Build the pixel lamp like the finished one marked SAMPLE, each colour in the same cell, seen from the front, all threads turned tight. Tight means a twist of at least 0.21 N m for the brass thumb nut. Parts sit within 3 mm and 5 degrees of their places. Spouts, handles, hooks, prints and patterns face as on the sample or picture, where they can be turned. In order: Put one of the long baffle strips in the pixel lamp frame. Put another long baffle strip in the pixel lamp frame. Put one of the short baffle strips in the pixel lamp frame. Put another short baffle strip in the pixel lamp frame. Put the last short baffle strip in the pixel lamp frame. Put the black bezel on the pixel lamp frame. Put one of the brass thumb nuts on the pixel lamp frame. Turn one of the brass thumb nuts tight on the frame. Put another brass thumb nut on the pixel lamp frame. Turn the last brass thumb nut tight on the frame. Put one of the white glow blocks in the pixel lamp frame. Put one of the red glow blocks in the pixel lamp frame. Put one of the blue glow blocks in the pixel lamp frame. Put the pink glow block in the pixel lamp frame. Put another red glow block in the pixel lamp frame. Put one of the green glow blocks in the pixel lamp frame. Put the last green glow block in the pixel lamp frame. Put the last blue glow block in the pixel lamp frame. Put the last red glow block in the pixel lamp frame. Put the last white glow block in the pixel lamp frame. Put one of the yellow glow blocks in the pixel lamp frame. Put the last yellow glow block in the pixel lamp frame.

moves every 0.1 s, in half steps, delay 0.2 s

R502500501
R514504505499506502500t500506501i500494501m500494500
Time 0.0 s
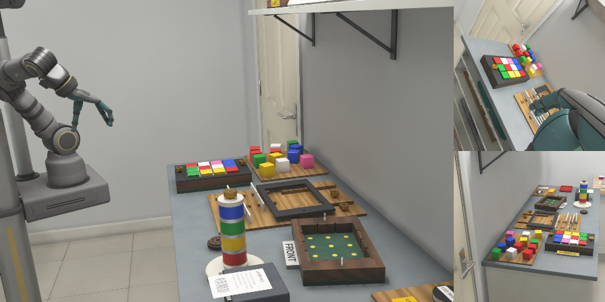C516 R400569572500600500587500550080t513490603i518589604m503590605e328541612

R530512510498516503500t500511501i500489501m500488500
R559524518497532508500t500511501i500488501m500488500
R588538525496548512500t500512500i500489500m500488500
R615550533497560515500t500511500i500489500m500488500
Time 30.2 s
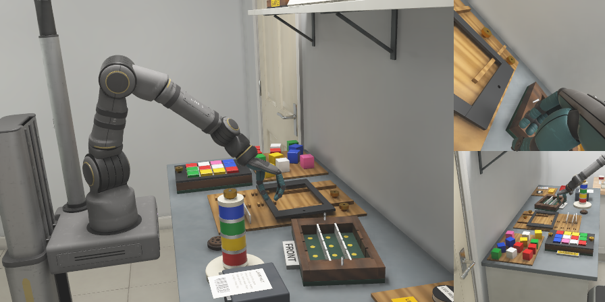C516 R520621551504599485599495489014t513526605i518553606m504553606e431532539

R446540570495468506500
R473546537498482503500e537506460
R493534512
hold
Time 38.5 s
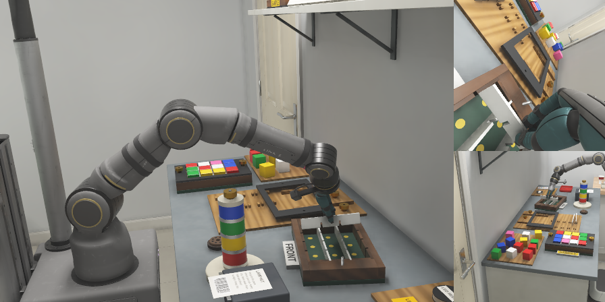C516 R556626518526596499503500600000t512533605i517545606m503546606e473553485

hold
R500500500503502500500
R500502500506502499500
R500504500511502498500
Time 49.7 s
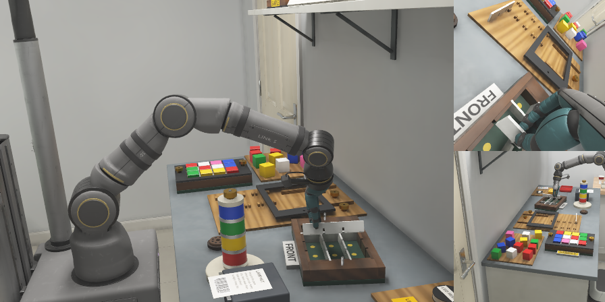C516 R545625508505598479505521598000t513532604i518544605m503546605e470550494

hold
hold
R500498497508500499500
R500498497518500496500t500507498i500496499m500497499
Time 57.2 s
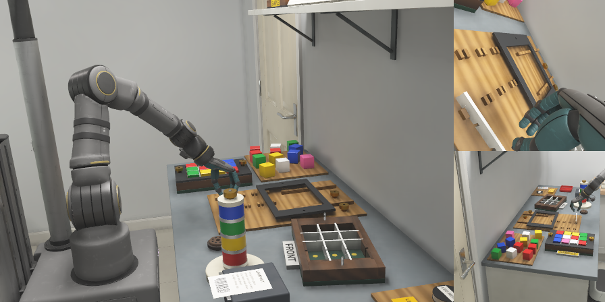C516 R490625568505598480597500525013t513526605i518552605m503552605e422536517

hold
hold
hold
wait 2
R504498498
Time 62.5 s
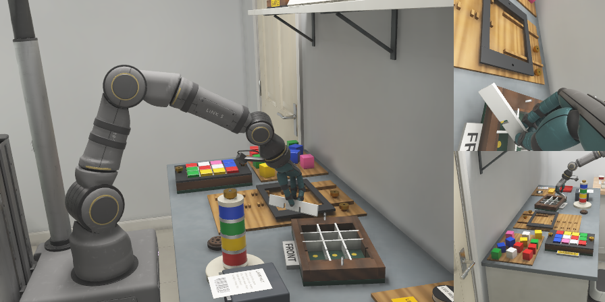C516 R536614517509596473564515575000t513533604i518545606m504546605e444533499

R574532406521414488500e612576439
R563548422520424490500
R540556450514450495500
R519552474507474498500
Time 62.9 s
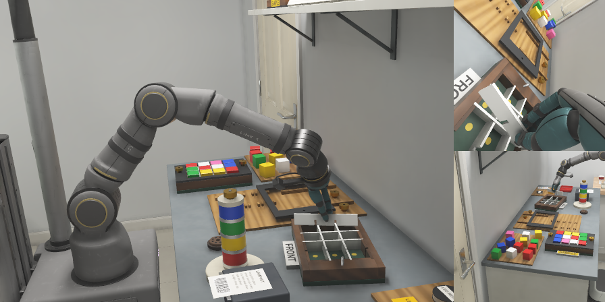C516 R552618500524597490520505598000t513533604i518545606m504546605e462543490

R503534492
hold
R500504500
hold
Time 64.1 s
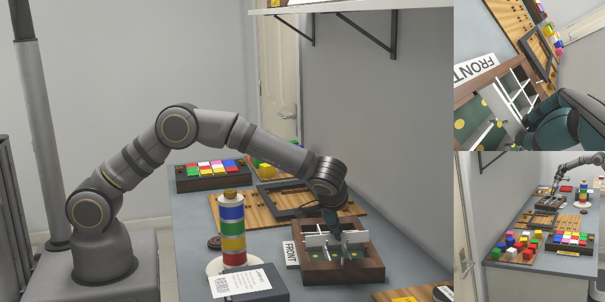C516 R555626496527596499504500600000t513533604i518545606m504546605e473553484

hold
R500500497
R500502497503498500500
R502506497507494500500
R501510498510492500500
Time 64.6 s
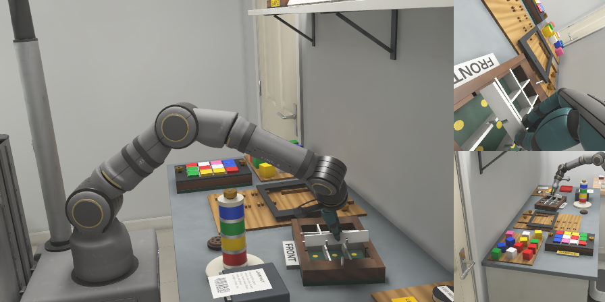C516 R555626496527596499504500600000t513533604i518545606m504545605e473553484

R501510498
R498510499
R500510500500498497500
R500512500
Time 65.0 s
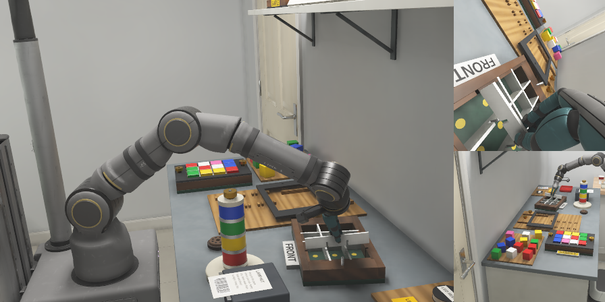C516 R555628496527596504500496600000t513533604i518545606m504545605e474555482

R500512500
R498510499
R496508499
R496506499500502503500
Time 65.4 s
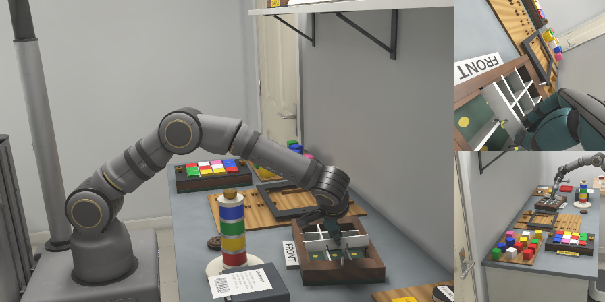C516 R555630496528596504499496600000t513533604i518545606m504545605e475556482

R498506499501500506500
R503506500500500510500
R503508500500500510500
R503506500500500510500
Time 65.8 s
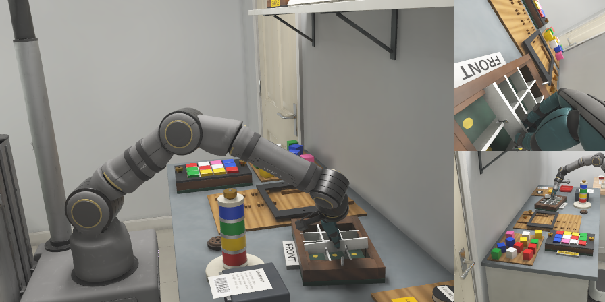C516 R555631496527596504500496600000t513533604i518545605m504545605e475556482

hold
hold
hold
R500506500
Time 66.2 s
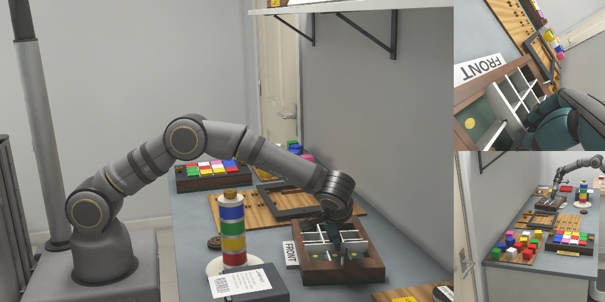C516 R555633496521598504500496600000t513533604i518545605m504545605e477559482

R500516500
R502522501
R502522501
R501514498
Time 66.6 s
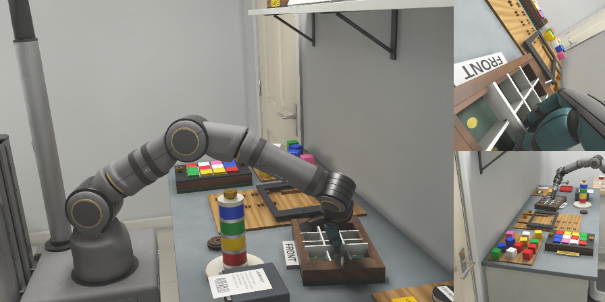C516 R555634496521598504500496600000t513533604i518545605m504545605e478560482

hold
hold
hold
R500498500t500506498i499496498m500498499
Rt500502500i500499500m500499500
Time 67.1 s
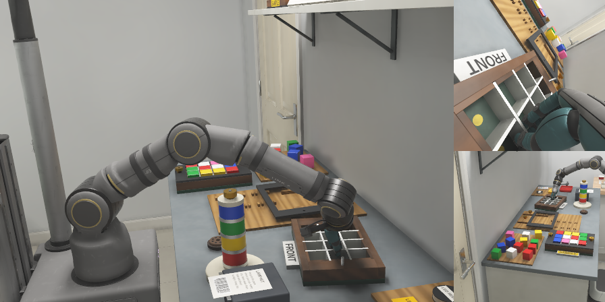C516 R555637496521598505500495600000t513533604i518545605m504545605e478561482

R500496500t500499500i500501500m500501500
R500494500t500499500i500501500
R500482500t500498500i500502500m500502500
R500466503t500498500i500503500m500503500
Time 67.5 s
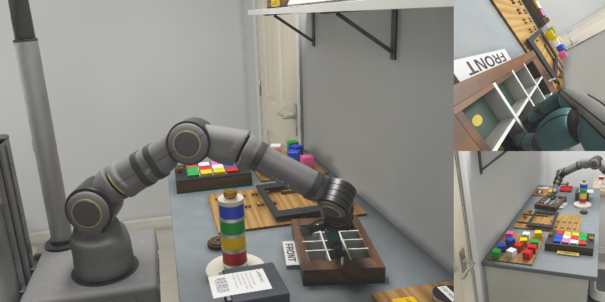C516 R555637496521598505500495600002t513531605i518546606m504546605e478561482

R498438513t500495500i500507500m500506500
R495420534500498503500t500489500i500511500m500511500
R488430573499494504500t500485500i500515500m500514500
R485456611498492506500t500482500i500517500m500515500
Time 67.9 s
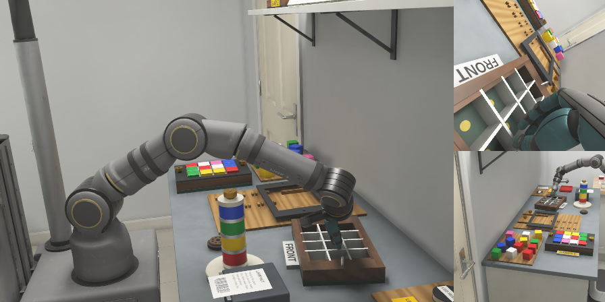C516 R555629497521598505500495600010t513528605i518551606m504550605e477559482

R481482637497490508500t500486500i500515500m500515500
R479494643497490508500e498498560
R480498645497490508500e500508564
R479500643497490508500
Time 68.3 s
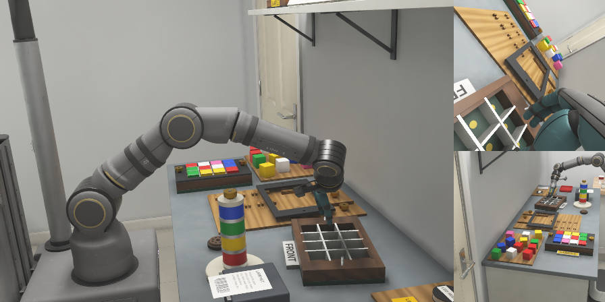C516 R553622517517599504495497600046t513510605i518569606m504568605e474554489

R479500643497490508500
R480502642497490508500
R482512629498490506500
R484526610498492506500
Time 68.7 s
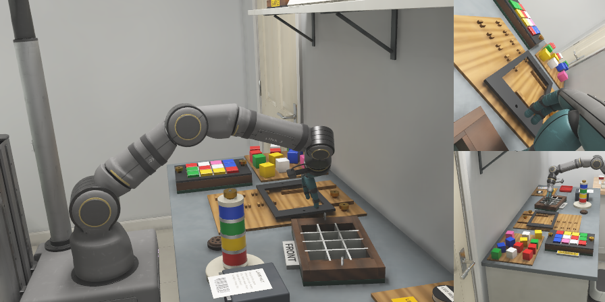C516 R549622542512599502489499599052t513507605i518572606m504572605e474557500

R491540570
R495542534499498502500
R500530507
hold
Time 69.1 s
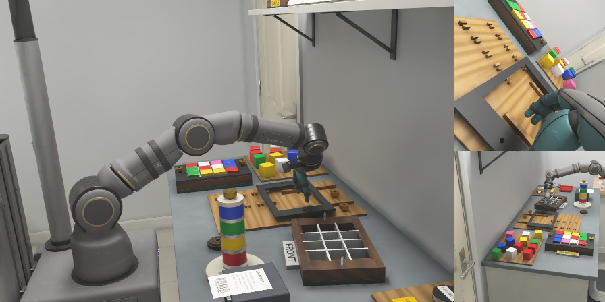C516 R546627560508600501485500599052t513507605i518572606m504572605e476565509

hold
hold
hold
hold
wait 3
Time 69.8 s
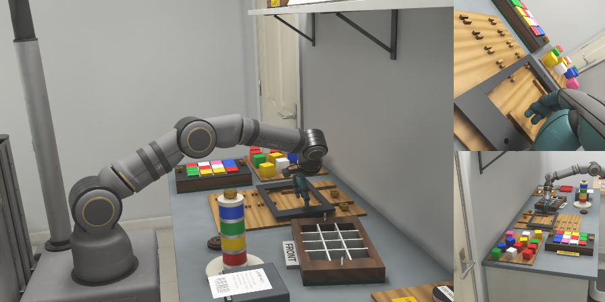C516 R546630561508600501484500599052t513507605i518572606m504572605e477566509

R500514497
R500528497
R501538498
R501536498
R501530498
R500522497
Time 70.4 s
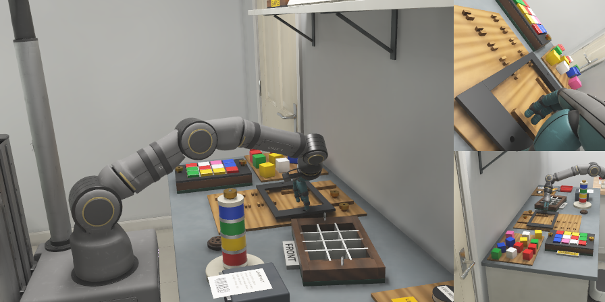C516 R546634561508600501484500599052t513507605i518572606m504572605e478568509

R500512497
hold
hold
R500500500
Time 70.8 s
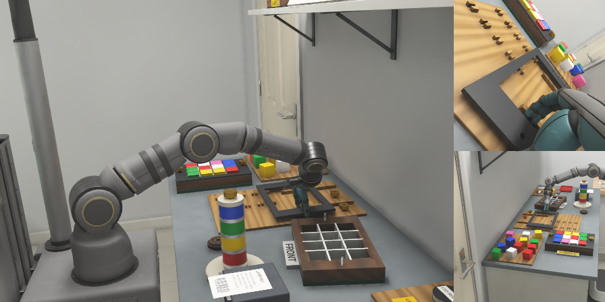C516 R546638561508600501484500599052t513507605i518572606m504572605e479569509

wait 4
Rt500504500i499496500m500495500
hold
Rt500505500i500496500m500495500
Rt500504500i500496500m500495500
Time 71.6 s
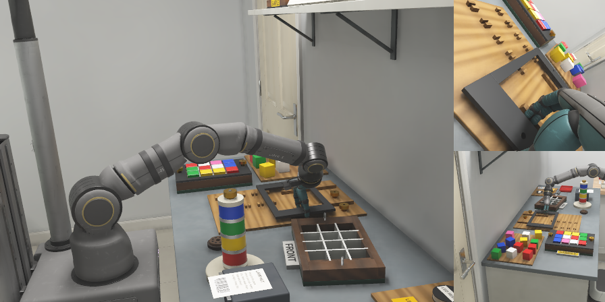C516 R546638561508600501484500599048t513509605i518570606m504569605e479570510

Rt500504500i500495500m500495500
Rt500504500i500495500m500495500
Rt500504500i500494500m500501500
Rt500500499i500498500m500499500
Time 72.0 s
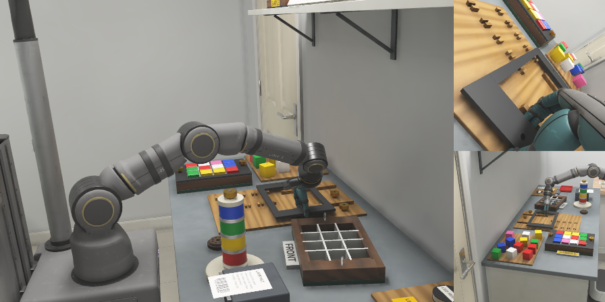C516 R546638561508600501484500599038t513513605i518565606m504564605e479570510

Rt500511498i500492498m500496499
Rt501522495i500485496m500491498
Rt502531491i499481494m500490497
hold
Rt503531490i499480494m500489497
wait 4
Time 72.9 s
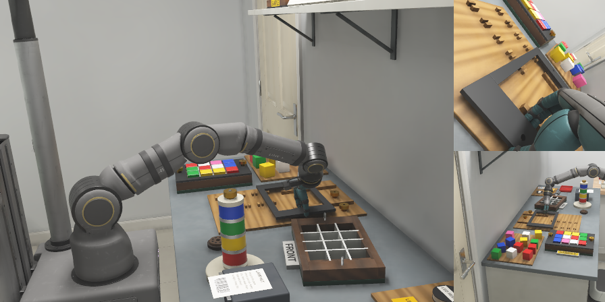C516 R546638561508600501484500599034t513515604i517561605m503562605e479570510

R500488497
R500474497
R500454497
R500438497
R502418487503500500500
R503412470
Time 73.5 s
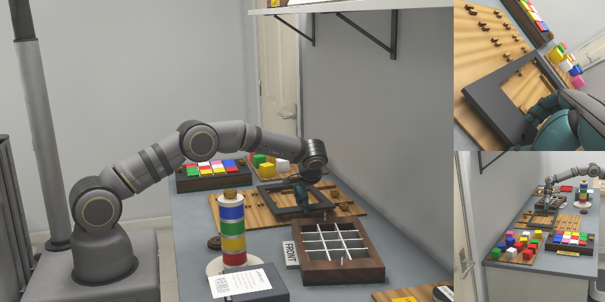C516 R546635561508600501484501599034t513516604i517562605m503562606e478568509

R507428440504504501500e486460475
R510454413504506501500
R511480394504508501500
R511494387504508501500
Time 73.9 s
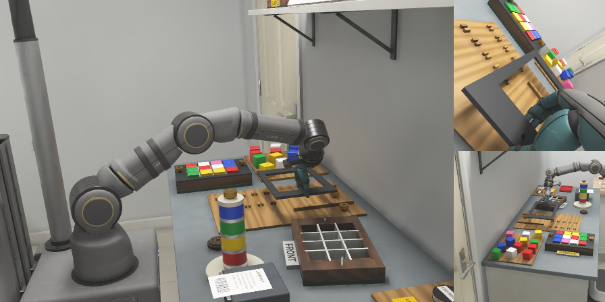C516 R546621556509600501485500599034t513516604i517562605m503562606e476562507

R510502386504508501500
R510502386504506501500
R510502386504506501500
R511502387504506501500
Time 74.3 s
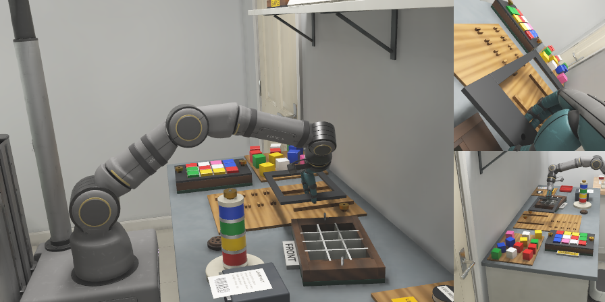C516 R549619537509600503490498599034t513516604i517562605m503562606e475557499

R511502387504508501500
R511502387504508501500
R511502387504508501500
R511502387504508501500e512520457
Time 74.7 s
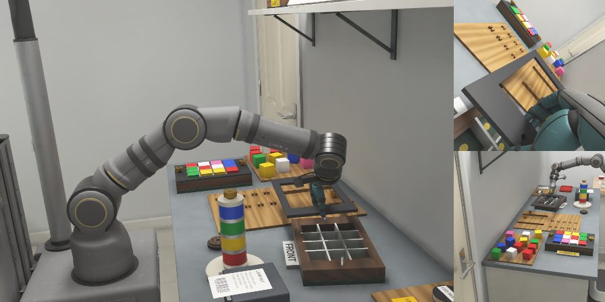C516 R550620519509600505493496600034t513516604i517562605m503562606e475556490

R513504385504508501500e515528456
R511504387504508501500
R510508396
R506514410503506500500
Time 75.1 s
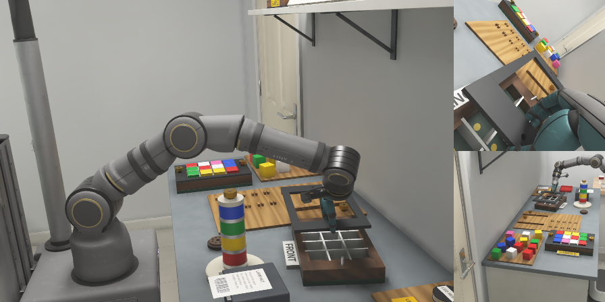C516 R553621497509599507499493600034t513516604i517562605m503562606e477559482

R505522439
R503526465
R501518488
hold
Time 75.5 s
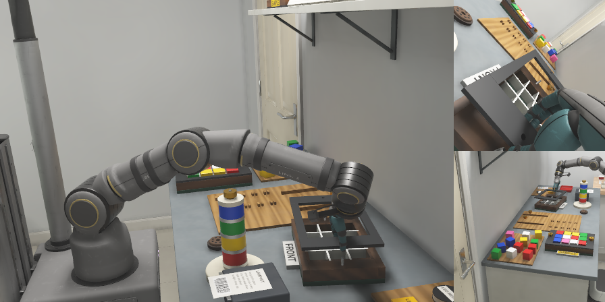C516 R554623480509599508503492600034t513516604i517562605m503562606e479565474

R500500500503500500500
hold
hold
R499502502
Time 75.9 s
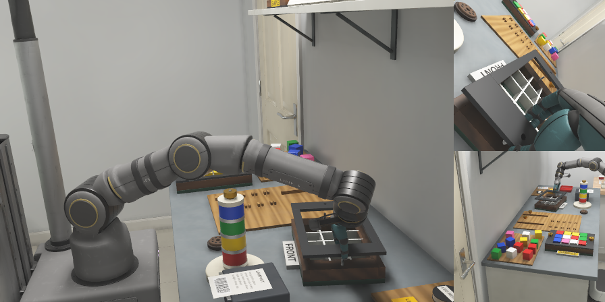C516 R554626479509599508503492600034t513516604i517562605m503562606e480566473

R499504502500500500500
R499508504499500502500
R499508504
R500508503t503529491m501488496
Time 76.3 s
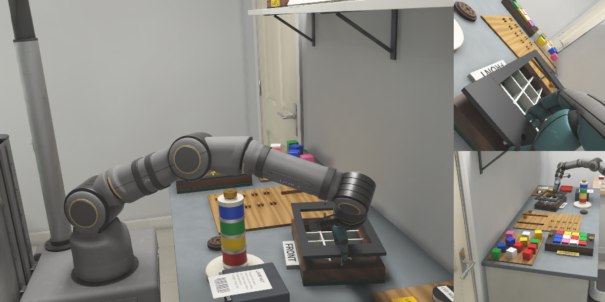C516 R554626479509599508503491600034t513516604i517562605m503562606e480567473

R500508500
R500508500
R498508499
R499504502500500500500
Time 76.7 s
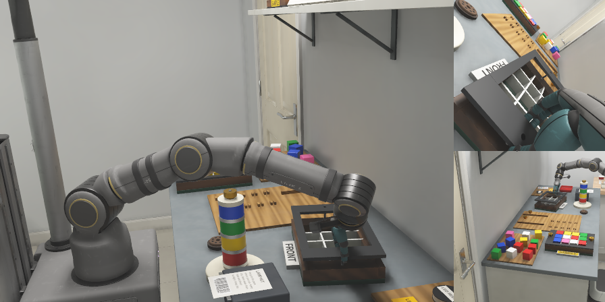C516 R554628479508599507503492600034t513516604i517562605m504562606e480567474

R499502502498500499500
R499500502496500499500
R500502500496500499500
R500500500497500500500
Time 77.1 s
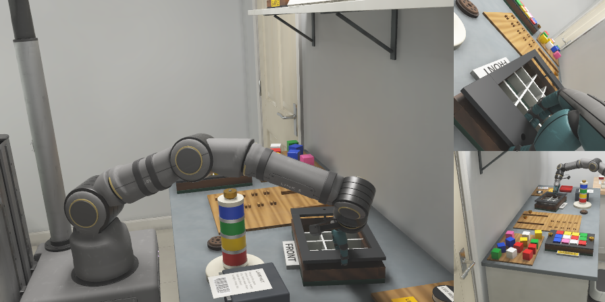C516 R554629480508599507503493600034t513516604i517562605m504562606e481567474

hold
hold
hold
hold
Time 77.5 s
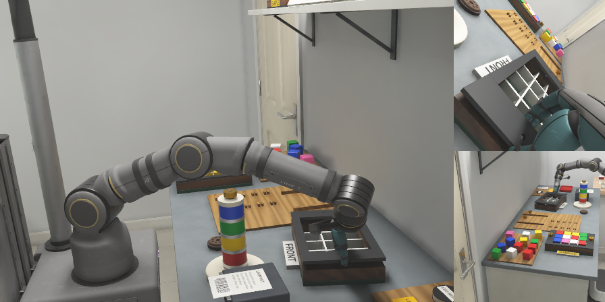C516 R554630480508600504503496600034t513516604i517562605m504562606e480567475

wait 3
R499502502
R499508502
R499512502
R498512499
R498512499
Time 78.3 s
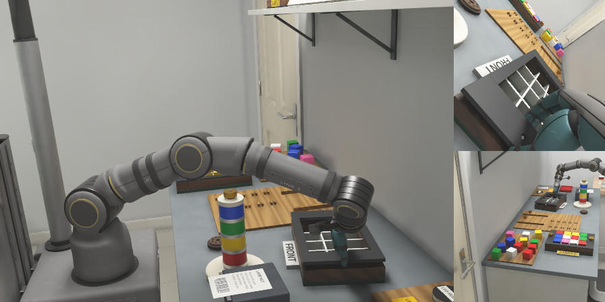C516 R554631480508600504503496600034t513516604i517562605m504562606e480567475

R500510500
R500506500
R500502500
hold
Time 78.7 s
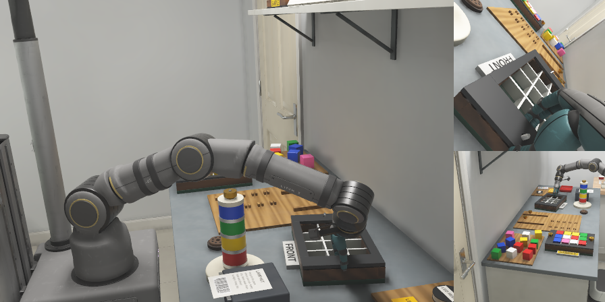C516 R554633480508600504503496600034t513516604i517562605m504562606e481568475

hold
R500498500500500500500t502515497i500489498m500493498
Rt500499500i500499500m500499500
R500496500i500501500m500501500
Rt500499500i500502500m500502500
R498494499t500499500i500502500m500503500
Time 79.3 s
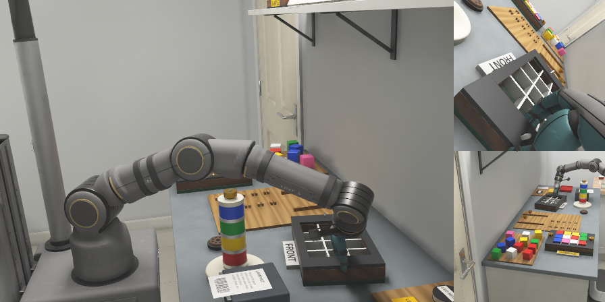C516 R554633480508600504503496600035t513514604i517562606m504563606e481568475

R500494500t500498500i500503500m500503500
R500488500t500492500i500508500m500508500
R500480500t500493500
R500464500t500495500
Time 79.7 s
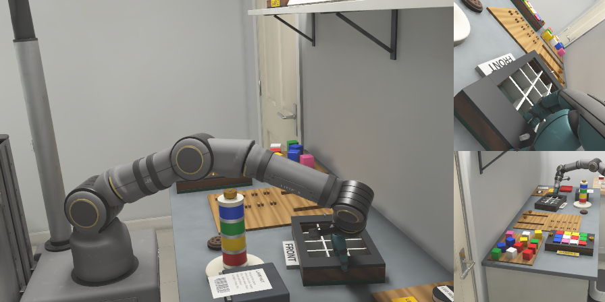C516 R554633480508600504503496600041t513512605i517565606m504566606e481567475

R498450499t500499500
R500448500
R500458500
R500476500
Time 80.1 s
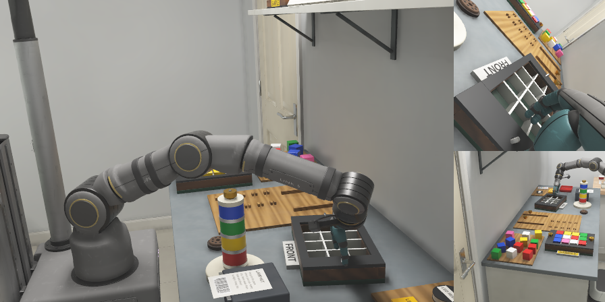C516 R554627480508600504503496600054t512506605i517572606m504572606e480566475

hold
hold
hold
B500501500
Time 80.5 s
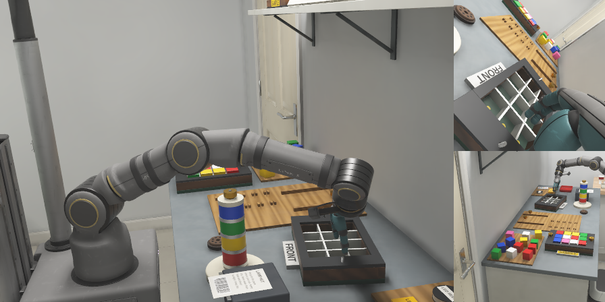C516 R554622480508600504503496600053t512506605i517572606m504572606e479564475

B500509500
B500524500
R499498504 B500540500
B500552500
B500556500
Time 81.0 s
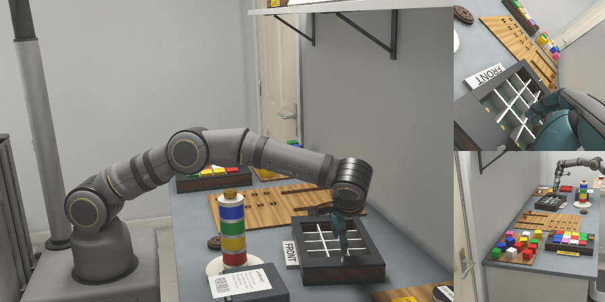C516 R554622482508600504503495600053t512506605i517572606m504572606e479564478

B500553500
B500543500
B500529499
hold
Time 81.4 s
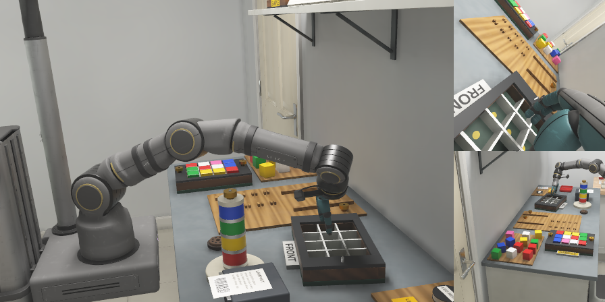C516 R550622505508600504503496600053t512506605i517572606m504572606e475564500

hold
hold
hold
hold
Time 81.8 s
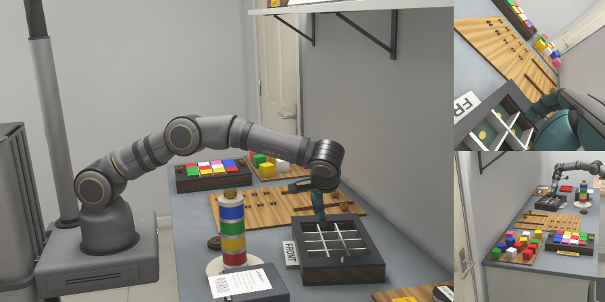C516 R549622512508600504503496600053t512506605i517572606m504572606e474564507

hold
hold
R507498515502508501500
R517498535502520501500
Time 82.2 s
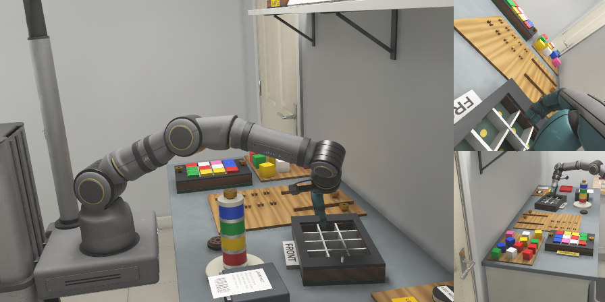C516 R549622511508600504503496600053t512506605i517572606m504572606e474564507

R531498563504536501500
R543498586506550502500
R552496608509564502500
R559496623510572503500
